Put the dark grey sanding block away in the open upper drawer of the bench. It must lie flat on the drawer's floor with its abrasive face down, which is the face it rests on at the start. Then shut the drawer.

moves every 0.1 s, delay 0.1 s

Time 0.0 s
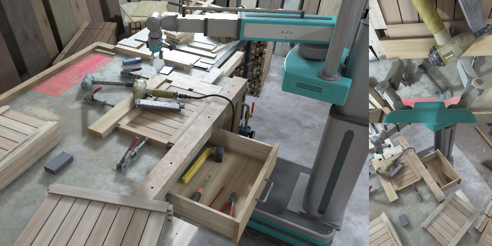C537 R467688619500600500451500413070e492639615

hold
R497500497499501501500
R492500492498502502500
R485500484497504503500
R479499477495506505500
R473499470493508506500
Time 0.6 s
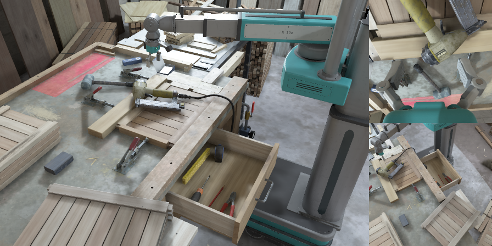C537 R460688611494600494445491417070e488639612

R468498465492510506500
R465497461491511506500
R466496461490512506500
R467495460489512506500
R467495460489512505500
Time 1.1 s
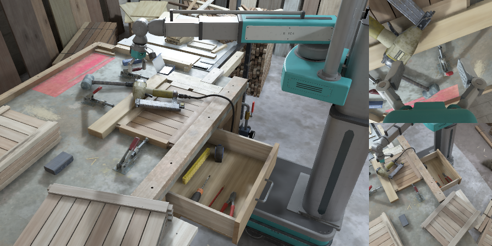C537 R443687592482596481432474431070e477639600

R466494459488513503500
R467494460488513502500
R468493461489513502500
R469493461488513501500
R469493460488513500500
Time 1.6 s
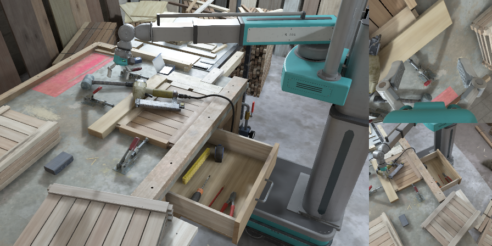C537 R423683568471589465418458460070e463639587

R469493461489513499500
R470494461489513498500
R470493462488513497500
R471494462489513496500
R472495462490513495500
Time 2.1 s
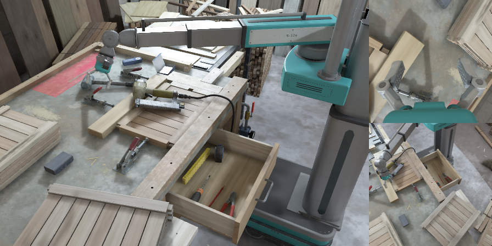C537 R408680549466583456410457488070e449639573

R472496462490513493500
R472497463491513492500
R473498464492513492500
R474499463493513491500
R474499464493513490500
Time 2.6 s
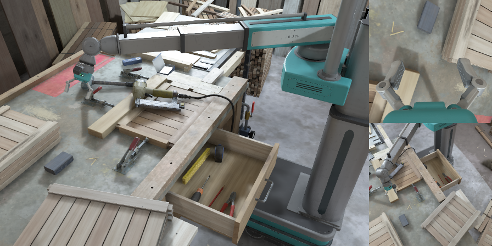C537 R393679529467581452406472517070e433639556

R473499464493513490500
R473499465494513491500
R474500465494513491500
R476499468494512491500
R479500473495510492500
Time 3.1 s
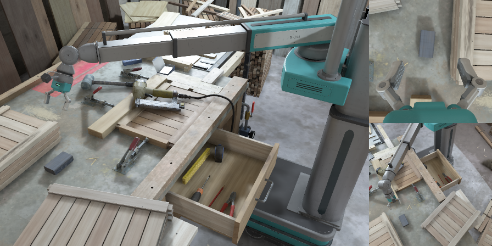C537 R378679510470581450409492542070e417639540

R485499479497507494500
R490499486498505496500
R494499493498503498500
R498500498
hold
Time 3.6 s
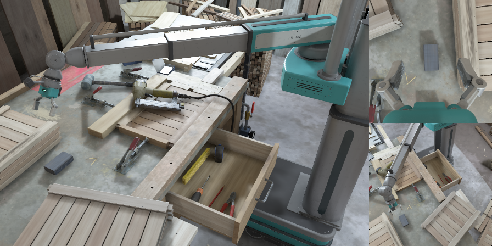C537 R373679503471581449413500549070e411639534

hold
hold
R500501500
R500505500e500505499
R500511500e500512499
R500518500e500517499
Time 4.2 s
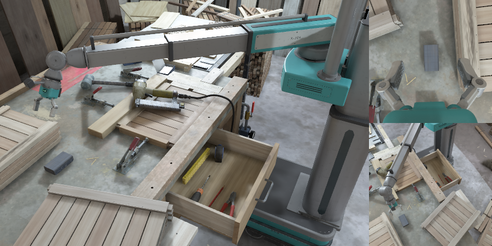C537 R373681503471581449413500549070e411642534

R500523500e500521499
R500527500e499522498
R500529500e499522497
R500527500e499522498
R500527500e500522499
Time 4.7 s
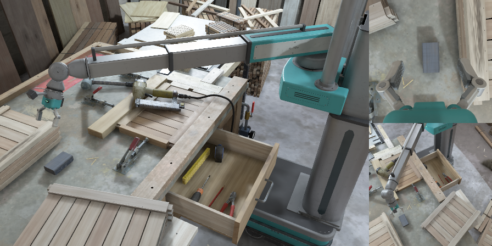C537 R373693503472582450413500549070e411654533

R500526500e500522499
R500526500e501522500
R500527500e500522499
R500526500e500522499
R500527500e501522499
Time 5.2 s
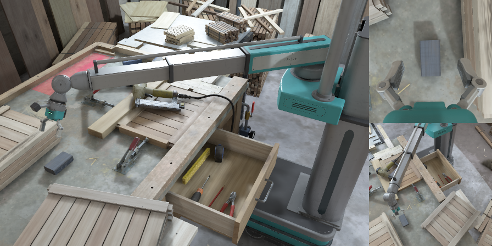C537 R373706503472582450413500549070e411667533

R500527501e501522499
R500526500e501522500
R500526500e501522500
R501526500e501522500
R501525500e501522500
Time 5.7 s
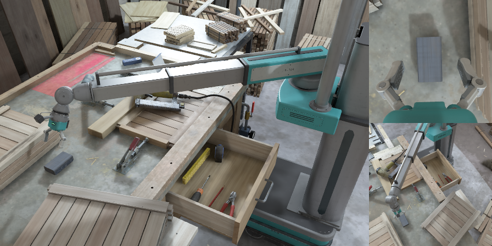C537 R373718503472582450413500549070e411679533

R500521500e502522501
R500515500e501517502
R500508501e501509501
hold
hold
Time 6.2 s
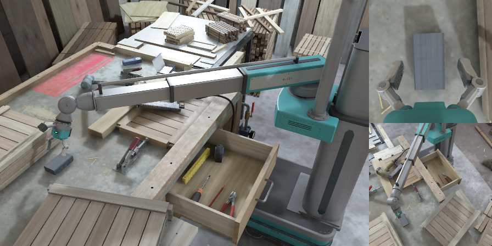C537 R373726503471581449413500549070e411687534

hold
hold
R501500496
R502499493
hold
hold
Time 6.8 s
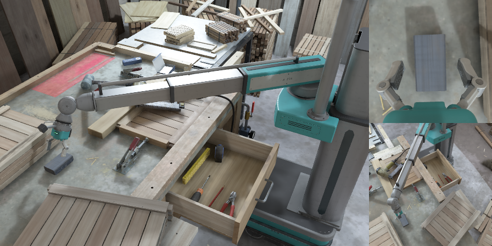C537 R374726501471581448413500549070e412686532

R500500499
hold
hold
hold
R500502500
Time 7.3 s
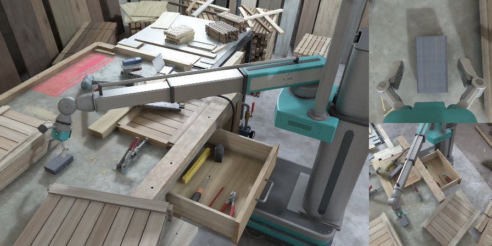C537 R374726501471581449413500549070e412686532

R500508500e501509500
R500517500e501516499
R500524500e500521499
R500525500e500523499
R500522500e501522500
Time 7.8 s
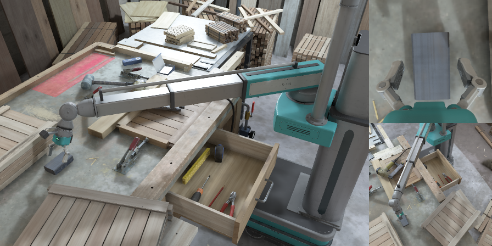C537 R374736501471581449413500549070e412695532

R501515500e501516500
hold
hold
hold
hold
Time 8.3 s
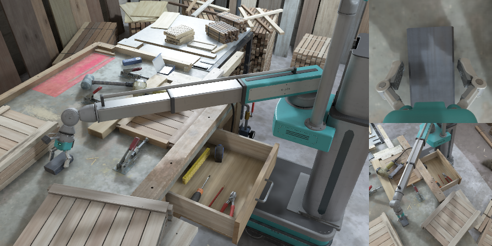C537 R374739501471581449413500549070e412699532

R500500500500501500477
hold
R500500500500500500500
hold
hold
R500500500
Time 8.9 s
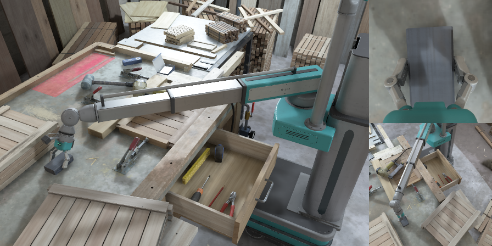C537 R374739501471581449413500550057e412699532

hold
hold
R500499500
R500495500e500495500
R500487500e500487500
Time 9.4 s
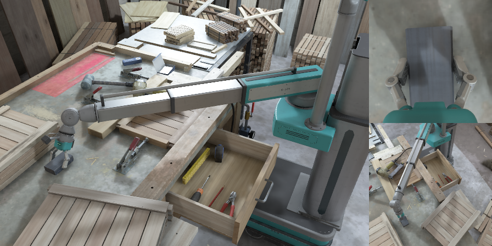C537 R374738501471581449413500550056e412699532

R500478500e500481501
R500473500e501478502
R500471500e502478503
R501472500e502478502
R500473501e501478501
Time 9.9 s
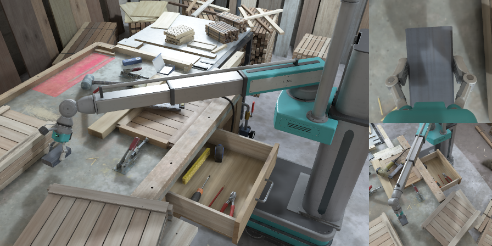C537 R374726501470580448413500550056e412687532

R500473500e501478501
R500473500e501478500
R500473500e501478500
R500476500e500478499
R500482500e499481498
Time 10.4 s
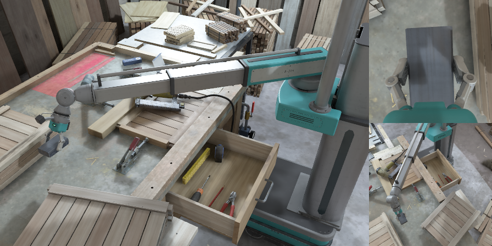C537 R374713501471580448413500550056e412674532

hold
hold
hold
R508500500500498500500
R517499499500497500500
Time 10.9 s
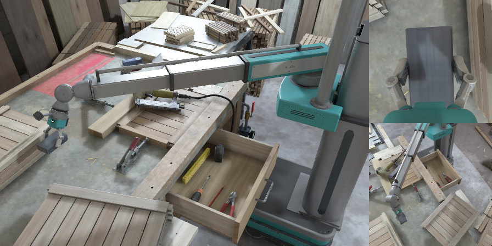C537 R375712501472581449413500549056e413672532

R527499498500495500500
R536499497500492500500
R545499497500490500500
R551499497500490500500
R554500498500489500500
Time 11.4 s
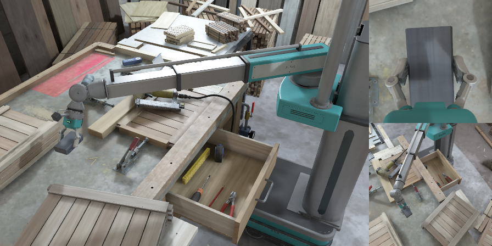C537 R395711499479581445406500535056e430672533

R554500499500489500500
R554500499500488499500
R554500499500488499500
R554500499500489500500
R554499499500489500500
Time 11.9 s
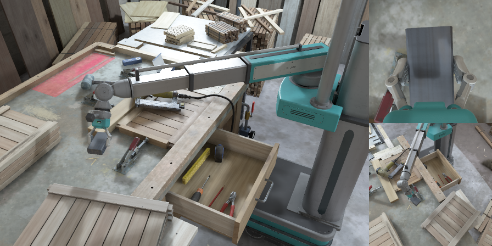C537 R428711498492581442401500513056e453672534

R554499500500488500500
R553500501500488500500
R554500501500488499500
R554500501500489499500
R554500502500489500500
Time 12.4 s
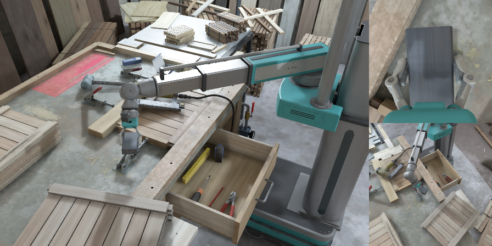C537 R454711499504581441400500493056e476672535

R554500503500488500500
R553500504500488500500
R553500504500488500500
R553499504500488499500
R553499505500488499500
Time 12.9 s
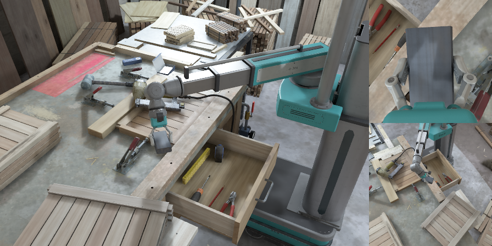C537 R487711501518581444405500469056e499672537

R554500506500488500500
R554500506500487500500
R553500506500487500500
R552500507500487499500
R553499508500487499500
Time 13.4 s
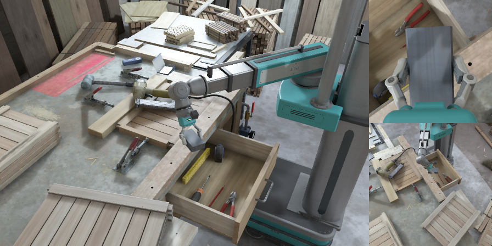C537 R513711503530581449414500449056e521672539

R553499509500487500500
R553500509500487500500
R553500510500486500500
R552500511500486500500
R551499511500486499500
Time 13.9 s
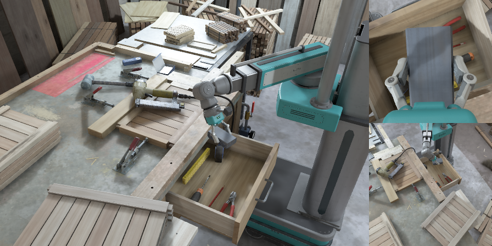C537 R542711508541581458429499429056e544672541

R545499510501488499500
R537500509500490500500
R526500507500492500500
R517499504500495500500
R508499502500497499500
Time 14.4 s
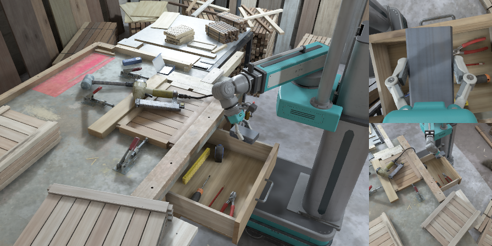C537 R561711513548581466443500418056e558672542

hold
R499500500500500500500
hold
hold
R500502500
R500506500e500506500
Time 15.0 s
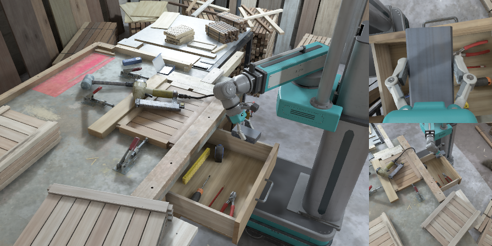C537 R561712513549581467443500418056e558672542

R500511500e500511500
R500516500e500516500
R500520500e500520500
R500523500e501521500
R500527500e502522499
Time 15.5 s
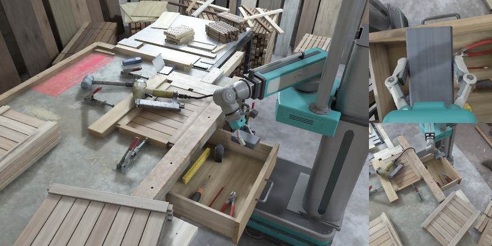C537 R561721513548581467443500418056e558681542

R500528500e502522499
R500527500e501522499
R500527500e501522500
R500526500e500522500
R500526500e500522500
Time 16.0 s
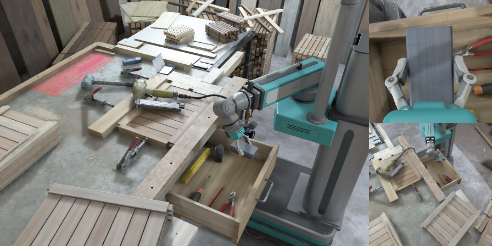C537 R561734513547582467443500418056e559694542

R500525500e500522500
R500527500e501522500
R500528501e501522500
R500527500e501522500
R500527500e500522500
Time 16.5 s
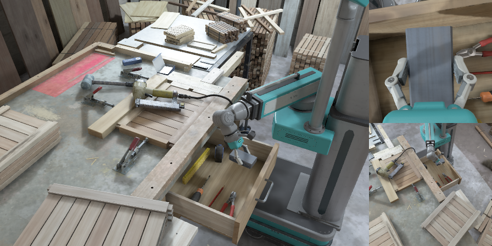C537 R561746513547582467443500418056e559706542

R500526500e500522500
R500526500e500522500
R500527500e500522500
R500526500e500522500
R500526500e500522500
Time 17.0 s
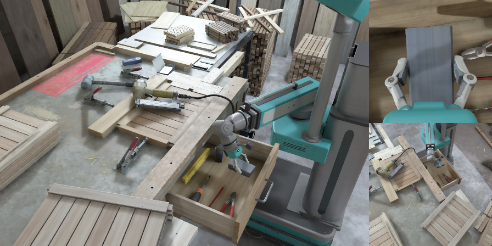C537 R561759513547582467443500418056e559719542

R500526500e500522500
R500527501e500522500
R499527501e500522500
R499526500e500522500
R500524500e499522500
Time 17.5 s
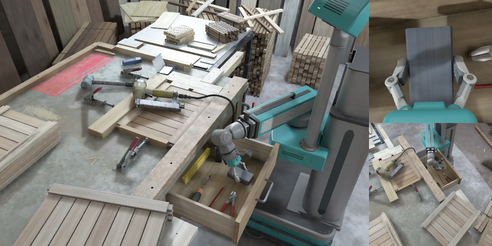C537 R561772513547582467443500418056e558731542

R500520500e499522501
R500514500e499516501
R500508500e500508500
hold
hold
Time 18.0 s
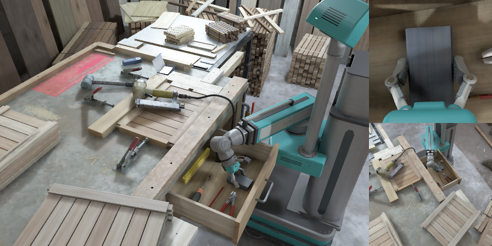C537 R561778513549581466443500418056e558738542

R500500500500500500500
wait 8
R500500500500500500513
hold
hold
hold
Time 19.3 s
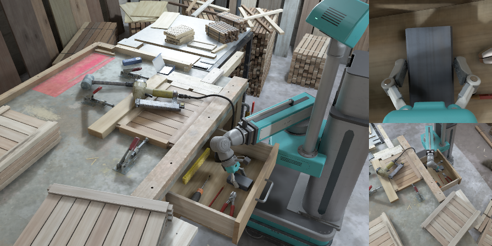C537 R561778513549581466443500418069e558738542

hold
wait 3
R500499500
R500495500e500495500
R500488500e500488500
R500481500e500482500
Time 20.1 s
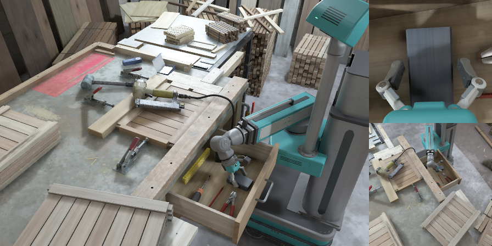C537 R561775513549581466443500418069e558736542

R500476500e499479501
R500471500e498478501
R500472500e498478501
R500473500e499478501
R500473500e499478500
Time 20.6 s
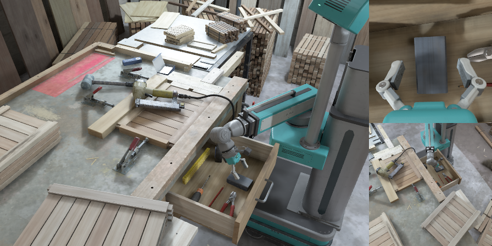C537 R561761513550579465443500418069e557724543

R500473500e499478500
R500474500e500478500
R500473500e500478500
R500473500e500478500
R500474500e500478500
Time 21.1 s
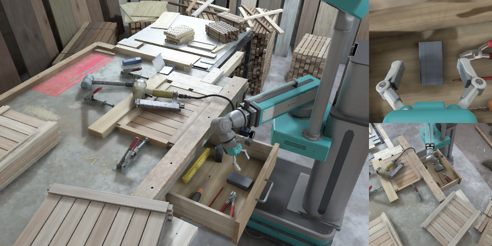C537 R561750513550579465443500418069e557711543

R500479500e502478499
R500486500e502484499
R500494500
hold
hold
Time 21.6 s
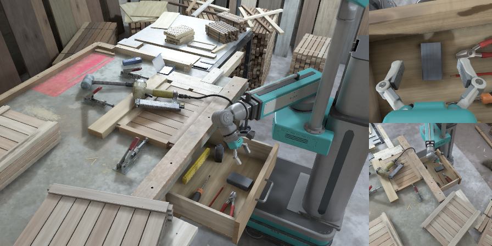C537 R561744513549581466443500418069e558705542

hold
R500500500501500500460
R500502501504500501460
R500505501508501503460
R499509501513502505460
R498512500518503507460
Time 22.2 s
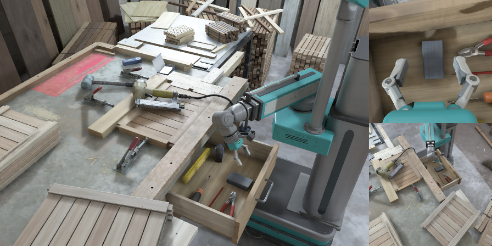C537 R561746513546584473442505418053e559704539

R496514499522504510460
R494512498525505513461
R491509496525506516500
R489505492523507518500
R488501488521508519500
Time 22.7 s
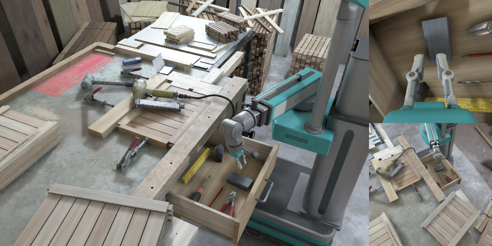C537 R557752512524597509431524431007e564705522

R487497484520509521500
R487494478517509523500
R488491472514510524500
R490489464511511525500
R493488457508512526500
